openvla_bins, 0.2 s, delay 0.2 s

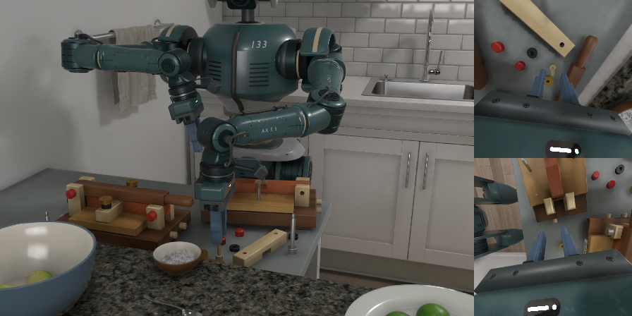R -93 -34 1307, 26 93 28, -14 32 -94, 30. L -37 154 1072, 1 95 31, -21 30 -93, 28. Base. Camera 543, -1 -95 -31

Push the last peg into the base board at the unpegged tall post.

128 128 128 128 128 128 68 128 130 128 128 128 128 65 128 128 128
